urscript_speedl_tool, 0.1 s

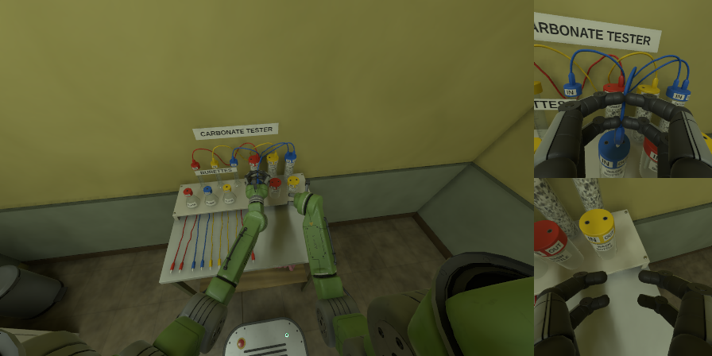R 166 683 506, 9 75 65, 99 0 -13, 38, tips 18 -27 131, 18 27 130, -18 27 130, -18 -27 131. L -44 582 581, -1 1 100, 100 -6 1, 0, tips 18 9 132, 18 -6 132, -18 -10 132, -18 6 132. Base. Camera 827, 0 73 69, 100 0 0

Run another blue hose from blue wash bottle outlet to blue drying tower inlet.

speedl(in_tool([-0.120, 0.030, 0.045, -0.02, -0.61, 0.00]), a=5) # right
rq_move(178) # right
set_thumb([0.000, 0.000, 0.000]) # right
set_index([0.000, 0.000, 0.000]) # right
set_middle([0.000, 0.000, 0.000]) # right
set_ring([0.000, 0.000, 0.000]) # right
speedl(in_tool([-0.028, 0.008, 0.071, 0.00, 0.00, 0.00]), a=5) # left
rq_move(255) # left
set_thumb([0.000, 0.000, 0.000]) # left
set_index([0.000, 0.000, 0.000]) # left
set_middle([0.000, 0.000, 0.000]) # left
set_ring([0.000, 0.000, 0.000]) # left
set_base([0.000, 0.000, 0.00])
